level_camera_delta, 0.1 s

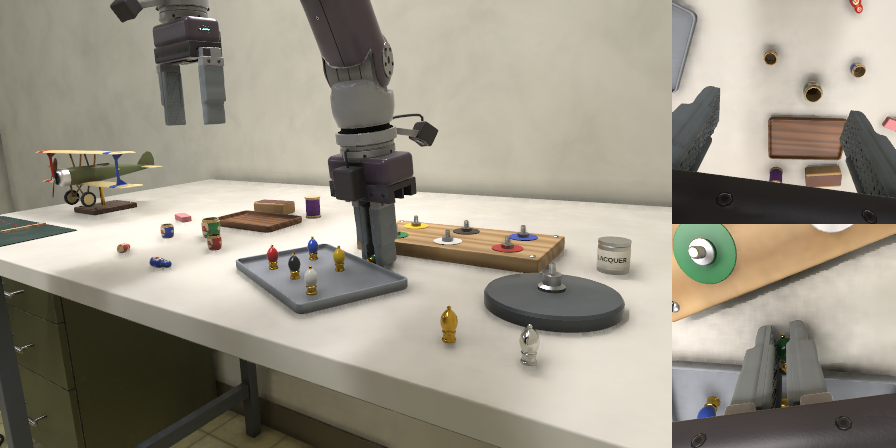R 45 173 617, 8 99 8, 68 0 -73, 11. L -197 -1 738, 0 100 0, -71 0 71, 94. Camera 188, -1 21 98, 100 4 0

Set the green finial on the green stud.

R500484500500501500489 L500500500500500500500
